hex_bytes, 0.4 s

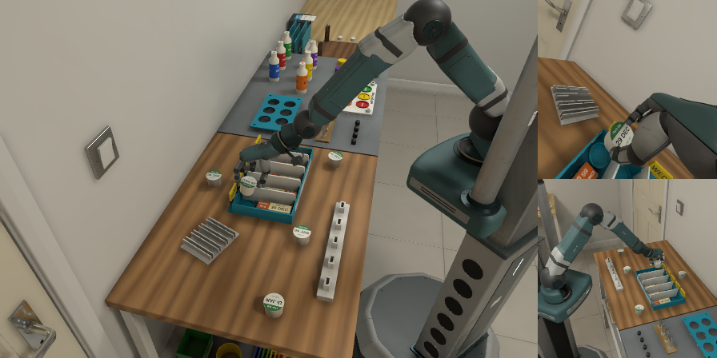R -66 758 870, -23 97 -9, -97 -22 11, 27, tips 15 16 124, 15 73 126, 6 45 63. Base. Camera 866, -1 65 76, 100 1 0

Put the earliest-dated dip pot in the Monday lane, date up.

7F37E68B57F07DB7DDDEB800800800800800800800800800800800800
